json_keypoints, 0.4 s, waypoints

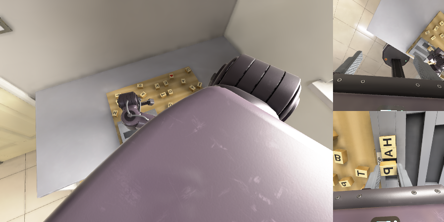R 409 -182 73, 11 -6 -99, -88 45 -12, 33. L 545 192 542, 0 0 -100, 0 -100 0, 110. Base. Head -50 64. Camera 95 -48 759, 28 -34 -90, -77 -64 0
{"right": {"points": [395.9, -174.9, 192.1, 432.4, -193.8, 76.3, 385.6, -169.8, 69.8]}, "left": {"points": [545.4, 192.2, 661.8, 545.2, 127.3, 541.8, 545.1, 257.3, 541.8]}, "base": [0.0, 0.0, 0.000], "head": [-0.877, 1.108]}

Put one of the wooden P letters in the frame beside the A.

{"right": {"points": [395.9, -174.9, 186.0, 426.6, -190.7, 69.4, 391.2, -172.5, 64.5]}, "left": {"points": [545.3, 191.8, 661.8, 545.3, 126.9, 541.8, 545.2, 256.9, 541.9]}, "base": [0.0, 0.1, 0.000], "head": [-0.875, 1.109]}
